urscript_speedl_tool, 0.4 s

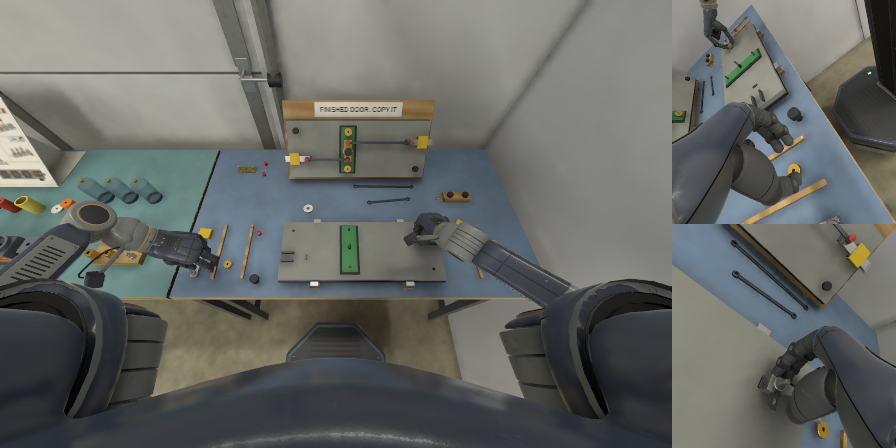R 262 636 318, 3 100 2, 0 -2 100, 15, tips 15 28 125, 24 58 125, 7 58 125, -10 43 56, -22 42 51. L -359 584 204, 0 100 0, -100 0 0, 32, tips 15 -24 124, 24 -70 125, 6 -70 125, -10 -40 66, -22 -39 60. Base. Head 0 60. Camera 692, 0 87 50, 100 0 0

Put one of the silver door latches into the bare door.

speedl(in_tool([0.001, 0.000, 0.008, 0.00, 0.00, 0.00]), a=5) # right
rq_move(254) # right
set_thumb([-0.001, -0.011, 0.003]) # right
set_index([0.000, 0.005, 0.001]) # right
set_middle([0.001, 0.006, 0.003]) # right
set_ring([0.000, 0.000, 0.000]) # right
set_little([0.000, 0.000, 0.000]) # right
speedl(in_tool([0.000, 0.000, 0.000, 0.00, 0.00, 0.00]), a=5) # left
rq_move(170) # left
set_thumb([0.000, 0.000, 0.000]) # left
set_index([0.000, 0.000, 0.000]) # left
set_middle([0.000, 0.000, 0.000]) # left
set_ring([0.000, 0.000, 0.000]) # left
set_little([0.000, 0.000, 0.000]) # left
set_base([0.000, 0.000, 0.000])
set_head([0.00, 0.00])
